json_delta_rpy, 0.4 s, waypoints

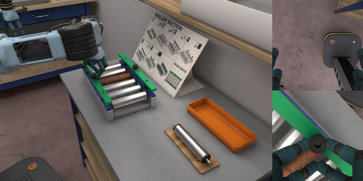R 457 -206 925, 0 0 -100, -45 89 0, 19, tips 18 -17 130, 19 18 131, -19 5 126, -19 -6 126. L 329 291 993, 0 0 -100, 0 -100 0, 112, tips 19 66 131, 19 -66 131, -19 -66 131, -19 66 131. Base. Camera -51 -958 1482, 57 57 -59, 70 -71 0

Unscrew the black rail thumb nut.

{"right": {"position": {"x": -18.1, "y": 10.3, "z": 0.7}, "rotation": {"roll": 0.0, "pitch": 0.0, "yaw": 65.7}, "grip": 0.05, "thumb": {"thumb_x": 0.1, "thumb_y": 17.1, "thumb_z": -7.0}, "index": {"index_x": 0.0, "index_y": -27.9, "index_z": -14.0}, "middle": {"middle_x": 0.0, "middle_y": -12.6, "middle_z": -6.7}, "ring": {"ring_x": 0.0, "ring_y": 13.0, "ring_z": -6.6}}, "left": {"position": {"x": -0.2, "y": 0.1, "z": 0.3}, "rotation": {"roll": 0.0, "pitch": -0.1, "yaw": 0.0}}, "base": {"forward": 0.2, "left": 0.1, "turn_left": 0.0}}
